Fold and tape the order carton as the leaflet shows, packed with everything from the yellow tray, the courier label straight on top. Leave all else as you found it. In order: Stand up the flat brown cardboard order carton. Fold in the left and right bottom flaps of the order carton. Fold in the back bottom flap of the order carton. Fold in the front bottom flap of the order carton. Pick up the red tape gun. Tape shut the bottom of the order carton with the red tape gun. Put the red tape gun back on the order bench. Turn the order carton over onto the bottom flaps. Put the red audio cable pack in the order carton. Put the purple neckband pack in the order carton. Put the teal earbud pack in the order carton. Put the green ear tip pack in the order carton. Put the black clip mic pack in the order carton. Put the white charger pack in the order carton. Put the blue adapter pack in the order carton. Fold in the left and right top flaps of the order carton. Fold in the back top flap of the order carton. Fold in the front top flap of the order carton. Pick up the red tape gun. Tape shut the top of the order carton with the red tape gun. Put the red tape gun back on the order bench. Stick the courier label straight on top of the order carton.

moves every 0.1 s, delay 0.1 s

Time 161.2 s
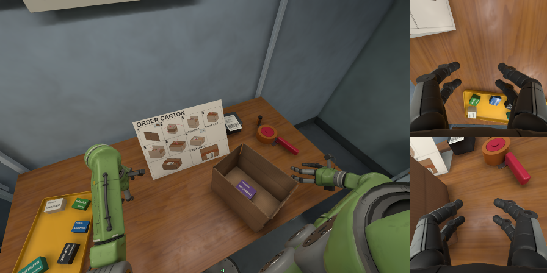C550 R601671346456568559589525538055t518464646i518536647m482536647r482464647e565630267 L417667323491599507522509403069t518543647i518457647m482457647r482543647e443627247

Re500499500 L454510471497490499500e493504497
L455509470497491499500
L456507468497491499500
L456506467498492499500
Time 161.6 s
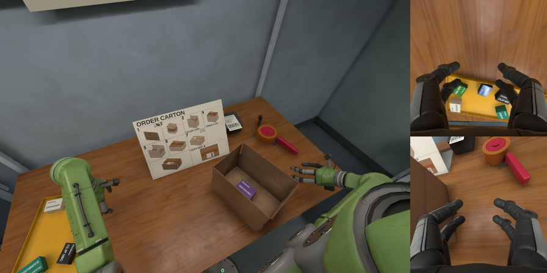C550 R601671346456568559589525538055t518464646i518536647m482536647r482464647e565630267 L397671311493600501536504407069t518543647i518457647m482457647r482543647e440628246

L457505465498492500500
L458504464498491500500
L459503463499491499500
L461502462500492499500
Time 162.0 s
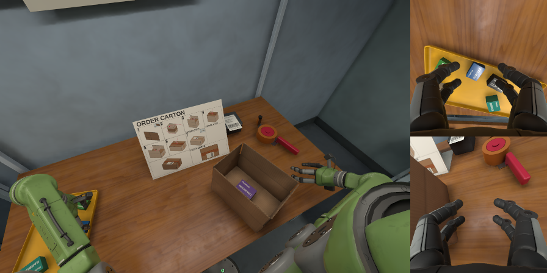C550 R601671346456568559589525538055t518464646i518536647m482536647r482464647e565630267 L378674296495600498548500412069t518543647i518457647m482457647r482543647e435628245

L461502460500492500500
Re500499500 L462501459501492500500e484503497
L462500459501492499500
L462500459501492499500
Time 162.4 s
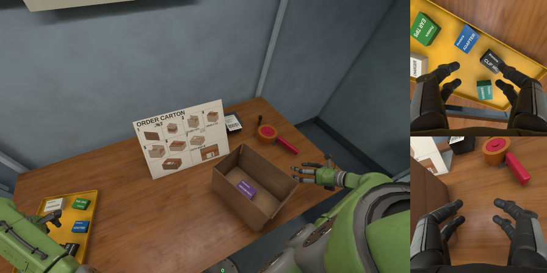C550 R601671346456568559589525538055t518464646i518536647m482536647r482464647e565629267 L360675277498600499560500420069t518543647i518457647m482457647r482543647e427628244

L464500461501492500500
L471500468501494500500
L479500477501496500500
L489499488500498500500
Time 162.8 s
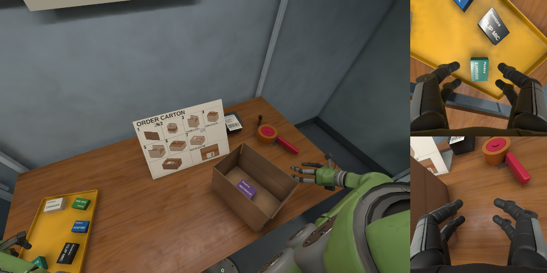C550 R601670346456568559589525538055t518464646i518536647m482536647r482464647e565629267 L347675263500600500567500426069t518543647i518457647m482457647r482543647e420627243

hold
hold
hold
hold
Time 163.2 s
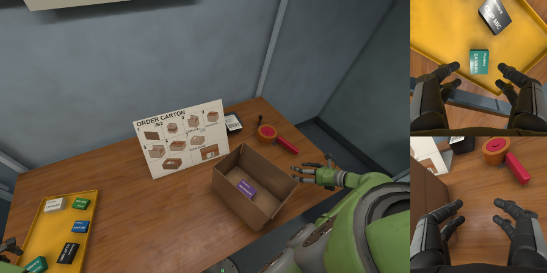C550 R601670346456568559589525538055t518464646i518536647m482536647r482464647e565629267 L344675260501600500569500427069t518543647i518457647m482457647r482543647e417626242

hold
L501500499
hold
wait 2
L499520497500498501500m500501500r500499500
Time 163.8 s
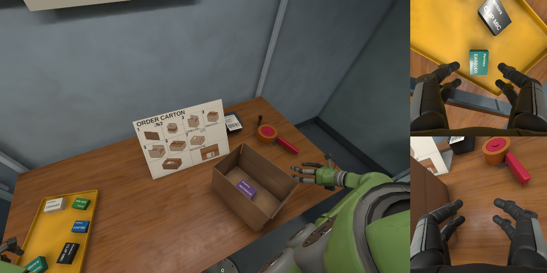C550 R601670346456568559589525538055t518464646i518536647m482536647r482464647e565629267 L345675260500600500569500427069t518543647i518457647m482457647r482543647e418627242

L498540494500497501500
L498543495
L499533498
L500518499
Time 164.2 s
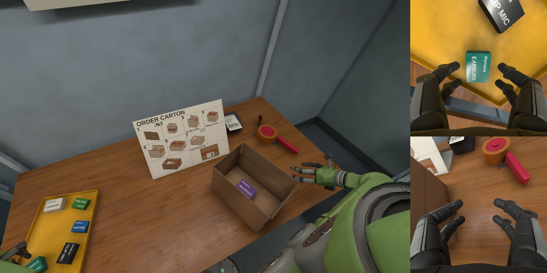C550 R601670346456568559589525538055t518464646i518536647m482536647r482464647e565629267 L344688259500600500570500429069t518543647i518457647m482458647r482542647e418631242

hold
L500500499
L501500499500500500500t500497500i500503500m500503500r500497500
Lt500492500i500508500m500508500r500492500
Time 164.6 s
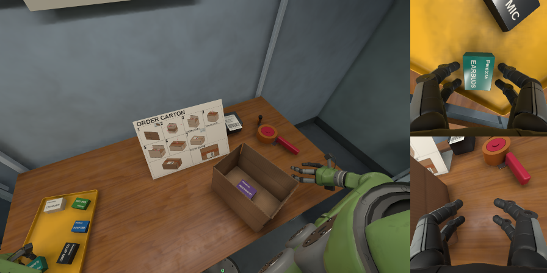C550 R601670346456568559589525538055t518464646i518536647m482536647r482464647e565629267 L344693259500600500570500429069t518543647i518457647m482458647r482542647e419632241

Lt500488500i500512500m500512500r500488500
Lt500488500i500512500m500512500r500488500
Lt500498500i500503500m500503500r500497500
Lt500495498i500507498m500507498r500493498
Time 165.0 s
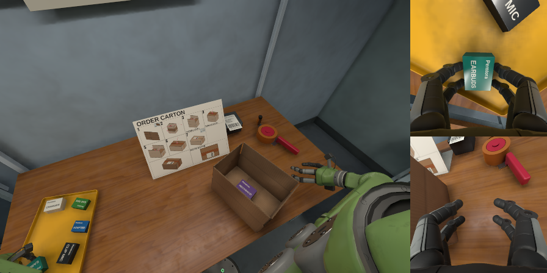C550 R601670346456568559589525538055t518464646i518536647m482536647r482464647e565629267 L344693259500600500570500429048t518531647i518468647m482468647r482532647e419632241

L500498500t500493498i500511497m500511497r500489497
L500490500i500510498
L500479499
L500467499
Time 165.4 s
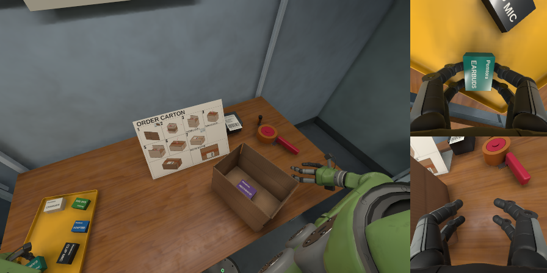C550 R601670346456568559589525538055t518464646i518536647m482536647r482464647e565629267 L344690259500600500570500429045t518530646i518469646m482469646r482530646e419632241

L501461499
L500473499
L500490499
hold
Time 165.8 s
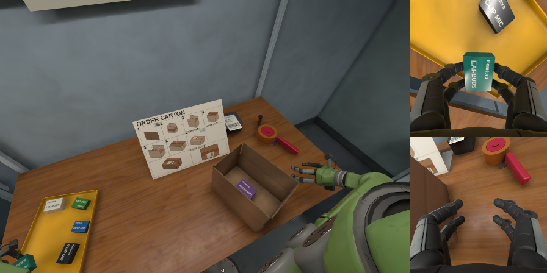C550 R601670346456568559589525538055t518464646i518536647m482536647r482464647e565629267 L344678259499600500570501429045t518530646i518469646m482469646r482530646e418627242

hold
L514500517499503501500
L529500535498506502500
L536501542498508502500
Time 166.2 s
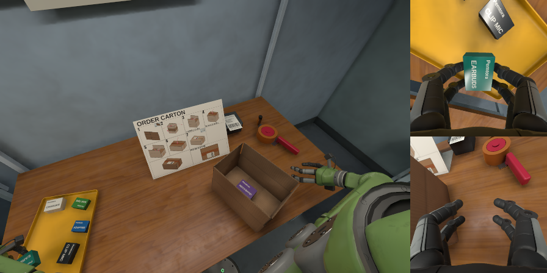C550 R601670346456568559589525538055t518464646i518536647m482536647r482464647e565629267 L348678264499600499568500427045t518530646i518469646m482469646r482530646e420628242

L536501543498508502500
L534499543498508502500
L532496543498507502500
L532493542499507501500
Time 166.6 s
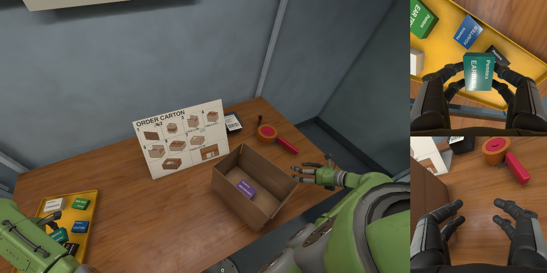C550 R601671346456568559589525538055t518464646i518536647m482536647r482464647e565629267 L362678283494600495559500419045t518530646i518469646m482469646r482530646e429629245

L533492541500507501500
L536492539501507500500
L539493537501507500500
L541494534502507500500
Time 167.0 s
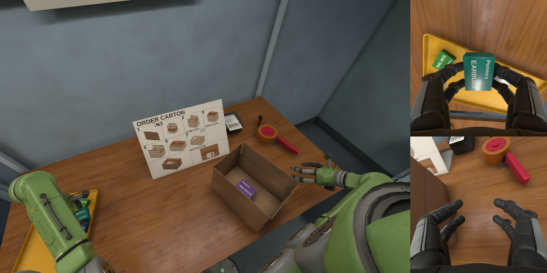C550 R601670346456568559589525538055t518464646i518536647m482536647r482464647e565629267 L378674300492600495550500414045t518530646i518469646m482469646r482530646e434627248

L543494532503508499500
L544492530503508499500
L545492528503508499500
L545491527504509499500
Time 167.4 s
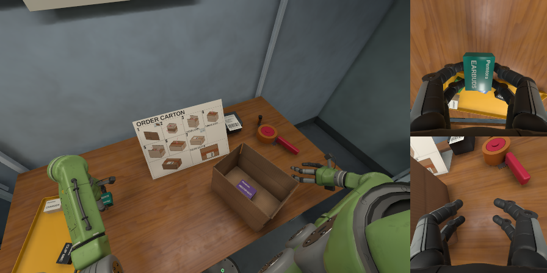C550 R601670346456568559589525538055t518464646i518536647m482536647r482464647e565629267 L396672314491600499540503408045t518530646i518469646m482469646r482530646e438625249

L546490525504509498500
L547489524505510498500
L547488523505510499500
L548488521505510499500
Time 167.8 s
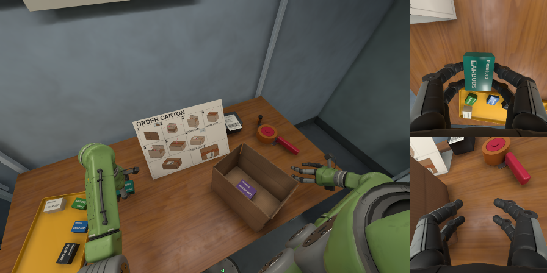C550 R601671346456568559589525538055t518464646i518536647m482536647r482464647e565629267 L417668326492600506527508404045t518530646i518469646m482469646r482530646e442623250

L548487519506511499500
L549487516507512499500
L550486514507512499500
L550484512507512499500
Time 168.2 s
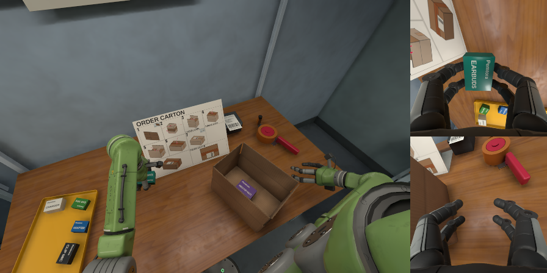C550 R601671346456568559589525538055t518464646i518536647m482536647r482464647e565629266 L438662334494599516510516402045t518530646i518469646m482469646r482530646e445622250

L548480510508513499500
L547477507508513499500
L546475505508513499500
L546473503508513500500
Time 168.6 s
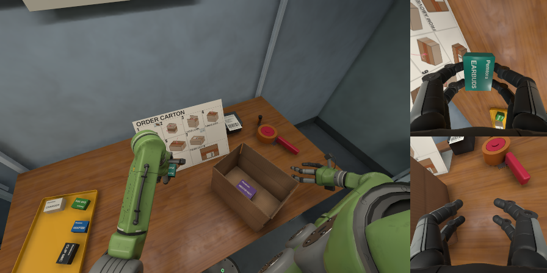C550 R601671346456568559589525538055t518464646i518536647m482536647r482464647e564629267 L460653338498596527492527404045t518530646i518469646m482469646r482530646e448621250

L546472502507513500500
L546472501507513499500
L546473500506513500500
L548477499505513501500
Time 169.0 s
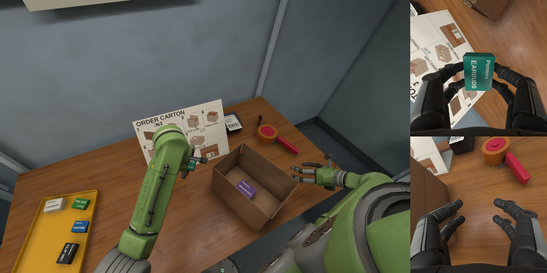C550 R601671346456568559589525538055t518464646i518536647m482536647r482464647e564629267 L480642340504593538474537411045t518530646i518469646m482469646r482530646e452619252

L549481499504512501500
L551488499502512502500
L553495499499512504500
L553502500496512505500
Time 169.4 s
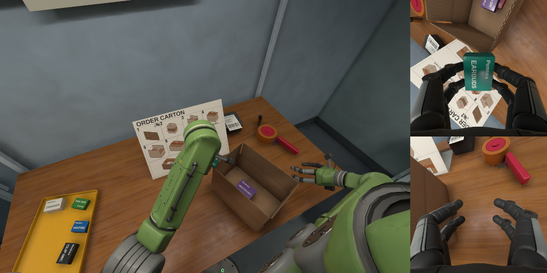C550 R601671346456568559589525538055t518464646i518536647m482536647r482464647e564629267 L503635340507591540456539419045t518530646i518469646m482469646r482530646e460615257

L553507501495511505500
L551514501493511504500
L547521500492511504500
L537531497492509503500
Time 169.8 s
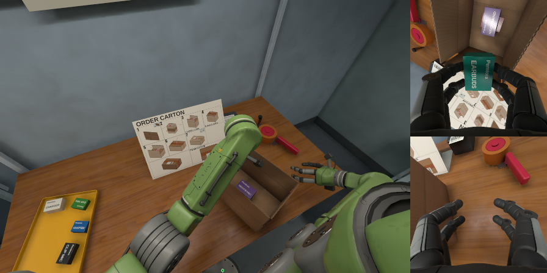C550 R601671346456568559589525538055t518464646i518536647m482536647r482464647e564629266 L525640340505595530441527424045t518530646i518469646m482469646r482530646e473609266

L527541494491507502500
L518549490490505502500
L513551487490504502500
L512551486490504502500
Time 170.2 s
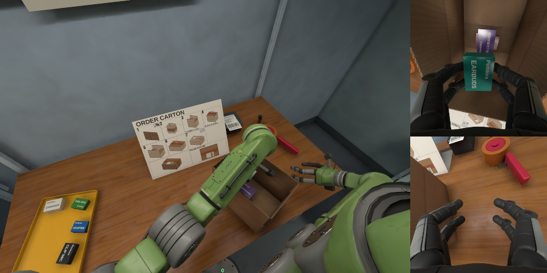C550 R601671346456568559589525538055t518464646i518536647m482536647r482464647e564629266 L537658337503599516432514428045t518530646i518469646m482469646r482530646e481608272

L512549486490504502500
L511542487491503501500
L508531489493502500500
L503516493496501500500
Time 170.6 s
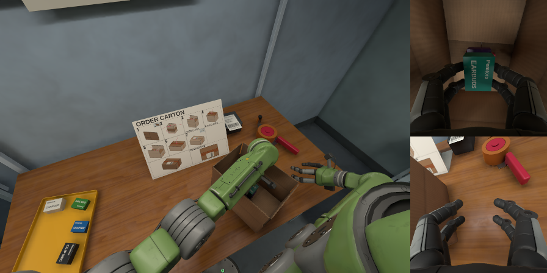C550 R601671346456568559589525538055t518464646i518536647m482536647r482464647e564629266 L542677331500600502428501430045t518530646i518469646m482469646r482530646e487609275

L500505497
hold
hold
hold
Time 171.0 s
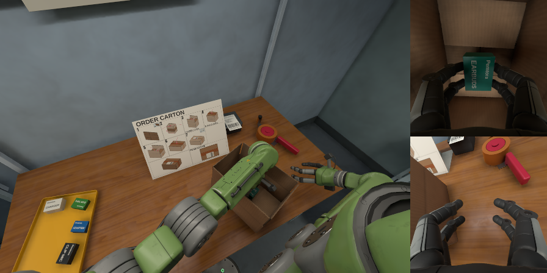C550 R601670346456568559589525538055t518464646i518536647m482536647r482464647e564629266 L543680330500600500428500431045t518530646i518469646m482469646r482530646e488609277

hold
L498499499
hold
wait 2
Lt500497499i500505499m500505499r500495499
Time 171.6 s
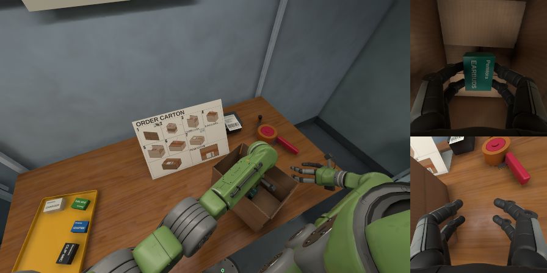C550 R601671346456568559589525538055t518464646i518536647m482536647r482464647e564629266 L543680330500600500428500431045t518530646i518469646m482469646r482530646e488609276

Lt500501500i500501500m500501500r500499500
L499494499i500499500m500499500r500501500
L498487500501500500500t500501500i500498500m500498500r500501500
L492472506503499499500t500502500i500498500m500498500r500502500
L484459512506498499500t500503500i500497500m500497500r500503500
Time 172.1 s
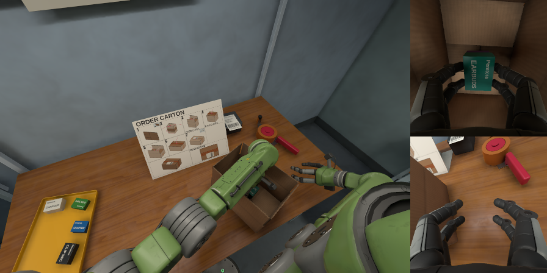C550 R600671346456568559589525538055t518464646i518536647m482536647r482464647e564629266 L541674332500600502428501430050t518533646i518467646m482467646r482533646e486608276

L482451515507497498500t500505500i500495500m500495500r500505500
L482450515507497498500
L482450514507497499500t500503500r500503500
L480452513507498499500
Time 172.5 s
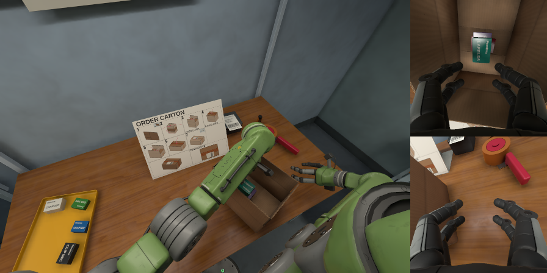C550 R601670346456568559589525538055t518464646i518536647m482536647r482464647e564629266 L535656338503599511431510428058t518537646i518463646m482463646r482537646e482605274

L471459512508497498500
L461468510508496497500
L453477510508496497500
Re501499501 L448484510508496496500t500499500e472515489
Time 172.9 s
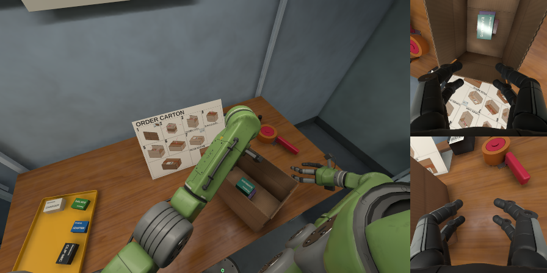C550 R601671346456568559589525538055t518464646i518536647m482536647r482464647e564629266 L519638344507597525436523427060t518538646i518462646m482462646r482537646e472604270

L446491507507496496500
L446496504505496496500
L447503500503495497500
L448510496501495499500
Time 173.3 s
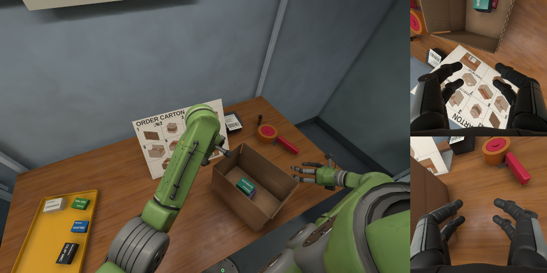C550 R601670346456568559589525538055t518464646i518536647m482536647r482464647e564629266 L499635347511594533442533426059t518537646i518462646m482462646r482538646e462609265

L449514493500495499500
L449517492499495500500
L448517491498495500500
L449517490497495500500
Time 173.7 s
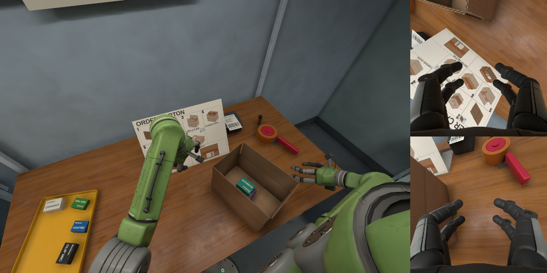C550 R601670346456568559589525538055t518464646i518536647m482536647r482464647e564629267 L477642345510594533448533422059t518537646i518462646m482462646r482538646e453614257

Re500499500 L449516490496494500500e488509489
L449516490496494501500
L449514490496495501500
L448513490496495500500
